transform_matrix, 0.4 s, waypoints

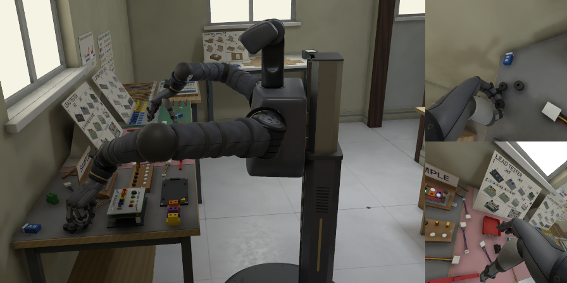R 489 -226 173, 0 0 -100, 97 -26 0, 96, tips 15 -12 123, 21 106 124, 4 106 125, -13 107 122, -28 104 102. L 594 312 25, 0 0 -100, -70 -71 0, 17, tips 15 -30 124, 24 -63 125, 6 -61 125, -10 -43 56, -22 -42 51. Base. Camera 35 1300 659, 15 -92 -35, -99 -15 -4
right matrix: 0.261 0.965 0.000 0.489 0.965 -0.261 0.004 -0.226 0.004 -0.001 -1.000 0.173; gripper: 0.096; thumb: 0.015 -0.012 0.123; index: 0.021 0.106 0.124; middle: 0.004 0.106 0.125; ring: -0.013 0.107 0.122; little: -0.028 0.104 0.102
left matrix: 0.712 -0.702 -0.001 0.594 -0.702 -0.712 0.004 0.312 -0.003 -0.002 -1.000 0.025; gripper: 0.017; thumb: 0.015 -0.030 0.124; index: 0.024 -0.063 0.125; middle: 0.006 -0.061 0.125; ring: -0.010 -0.043 0.056; little: -0.022 -0.042 0.051
base: 0.000 0.000 0.000

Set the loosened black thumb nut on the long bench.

right matrix: 0.261 0.965 0.000 0.489 0.965 -0.261 0.004 -0.226 0.004 -0.001 -1.000 0.172
left matrix: 0.712 -0.702 0.001 0.594 -0.702 -0.712 0.003 0.312 -0.001 -0.003 -1.000 0.021; gripper: 0.022; thumb: 0.014 -0.027 0.124; index: 0.025 -0.067 0.124; middle: 0.006 -0.064 0.124
